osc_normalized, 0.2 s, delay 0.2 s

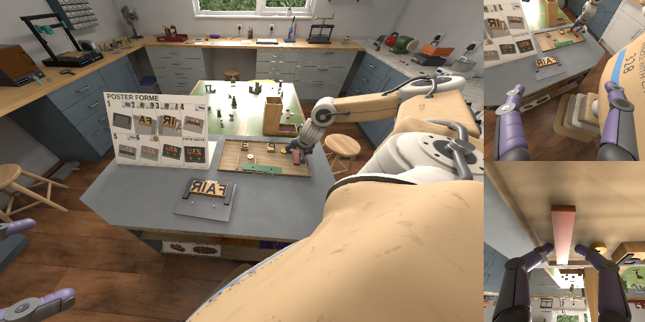R 312 -610 20, 28 -39 -88, 81 59 0, 34, tips 0 -26 146, 0 25 147. L 262 86 346, 13 -76 -63, -95 -28 16, 126, tips 0 75 146, 0 -74 147. Base. Head -42 47. Camera 78 -55 546, 51 -46 -73, -67 -74 0

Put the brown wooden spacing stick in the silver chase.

[0.000, 0.000, 0.000, 0.000, 0.000, 0.000, 0.66, 0.000, 0.019, 0.000, 0.000, -0.019, 0.003, 0.000, 0.000, 0.000, 0.000, 0.000, 0.000, -1.00, 0.000, 0.000, 0.000, 0.000, 0.000, 0.000, 0.000, 0.000, 0.000, 0.000, 0.000]
